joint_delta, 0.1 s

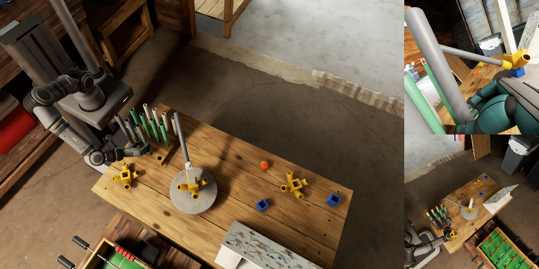R joints -102 -55 -131 102 -136 -52 128, 480 -77 883, -2 92 -39, 100 2 0, 15, tips 9 24 106, 18 51 106, 3 51 106. Torso joints 478. Base. Camera 1018 -410 1918, -28 42 -87, 86 51 -3

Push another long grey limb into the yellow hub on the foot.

R500500500500500500500485t504525493i499486495m501486493 B500500500
